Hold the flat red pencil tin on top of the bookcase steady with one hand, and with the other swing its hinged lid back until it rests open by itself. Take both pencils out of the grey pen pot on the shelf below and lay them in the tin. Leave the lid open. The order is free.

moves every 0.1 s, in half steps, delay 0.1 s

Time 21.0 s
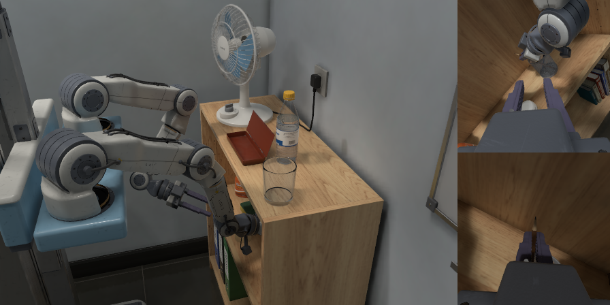C528 R548727522583541538550475417006e475633477 L483707523592536483466548419029e459626565

R500496500
R497476500502500496500
R497452500504500492500
R496426501506500488500
R494408502506500485500
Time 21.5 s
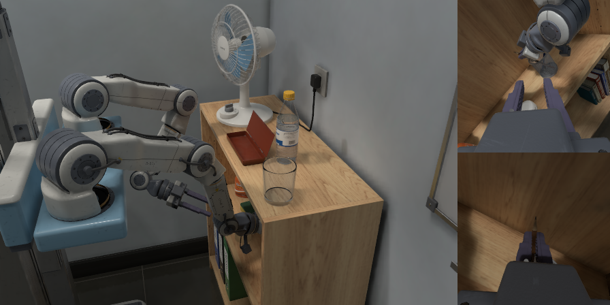C528 R547723522584539538550475417006e476630478 L483707523592536483466548419029e459626565

R494398502508500484500
R494394502508500484500
R494404502506500485500
R494418502505500486500
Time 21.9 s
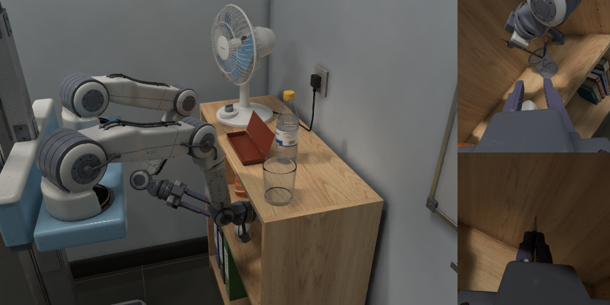C528 R546705522587529540547474416006e477615482 L483707523592536483466548419029e459626565

R496446501
hold
hold
hold
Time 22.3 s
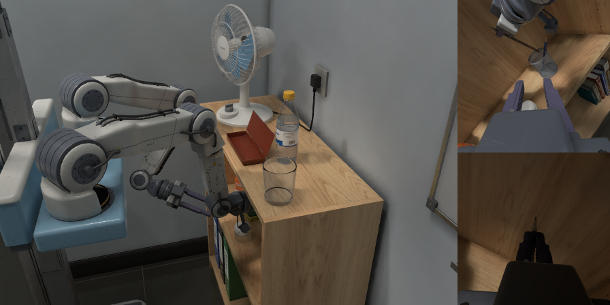C528 R546697522588525540546473415006e477610483 L483707523592536483466548419029e459626565

hold
R480496503497498500500
R455494504493494500500
R423492508487490502500
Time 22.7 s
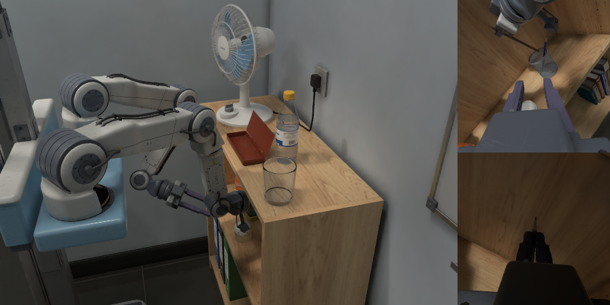C528 R544696522588525541546472416006e477610484 L483707523592536483466548419029e459626565

R399490508482486506500
R378488514476484508500
R368486514474480512500
R369480518471476514500
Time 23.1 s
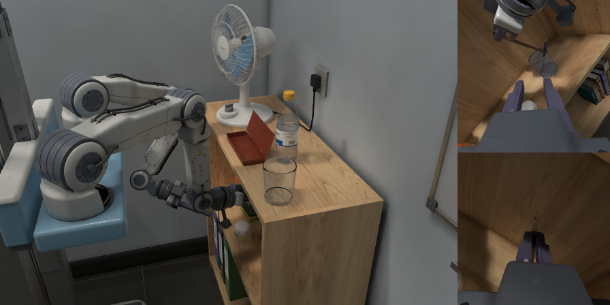C528 R527695524584532544554465423006e471603489 L483707523592536483466548419029e459626565

R378474517470474520500
R392468519468472524500
R403464520468472527500
R414458519469472528500
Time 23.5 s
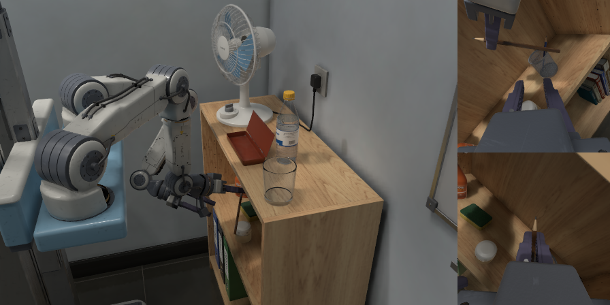C528 R505690528570552549571460441006e459583494 L483707523592536483466548419029e459626565

R424454519469472528500
R433450518472472529500
R438444517472472529500
R443440518472472529500
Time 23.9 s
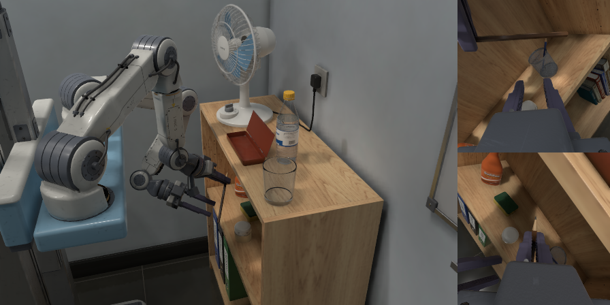C528 R493682531552570549585465460006e455565489 L483707523592536483466548419029e459626565

R449434518472470529500
R458432517472470529500
R465428516473470528500
R472428516473472528500
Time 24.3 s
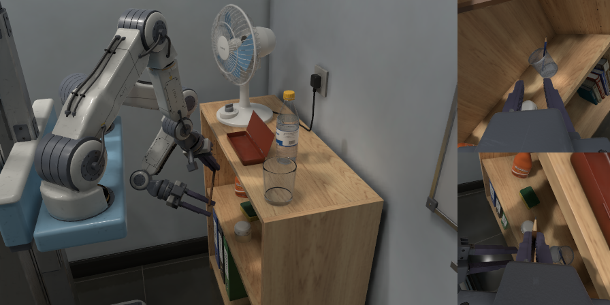C528 R486672534534583544594473478006e452553482 L483707523592536483466548419029e459626565

R480426517475474526500
R492426519475474524500
R501424522476474521500 L502500499
R515426524474472519500 L517508492499502496500
